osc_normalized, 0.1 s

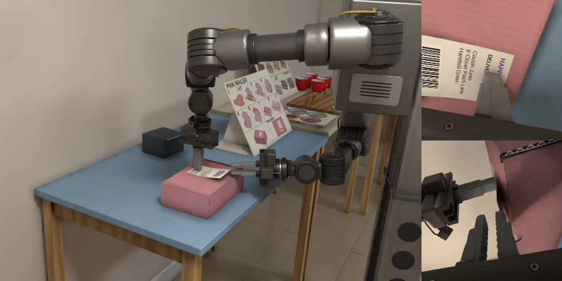R 388 56 99, 99 11 -8, -9 2 -100, 12. L 505 49 87, 0 0 -100, 97 -25 0, 0. Base. Camera 209 1336 629, 19 -93 -33, -98 -21 5

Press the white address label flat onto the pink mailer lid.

[-0.079, -0.011, 0.056, 0.007, 0.039, 0.002, 0.27, -0.002, 0.001, 0.003, 0.000, 0.000, 0.000, 1.00, 0.000, 0.000, 0.000]
